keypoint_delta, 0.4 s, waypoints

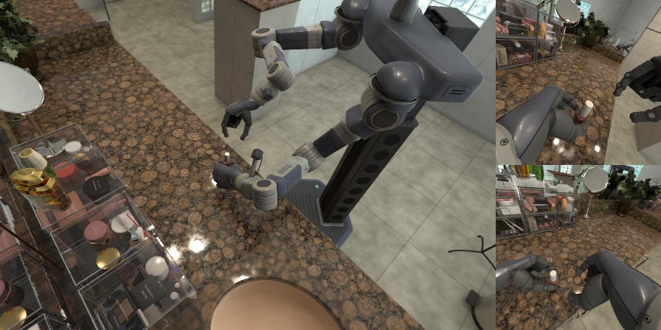R 10 648 645, -7 91 -40, -98 0 17, 24, tips 15 20 124, 15 74 125, 6 44 74, -10 40 66, -21 39 60. L -11 723 581, 2 56 83, 100 0 -2, 11, tips 16 -29 124, 15 -64 125, 7 -45 63, -10 -43 56, -22 -42 51. Camera 787, 7 78 62, 100 -8 0

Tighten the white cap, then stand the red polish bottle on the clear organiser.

R505496581550477482560477445t499500500i501501500m500500500r500500500l500501500 L518402444444500502466500492t503470488i506530487m500500500r500500500l500500500
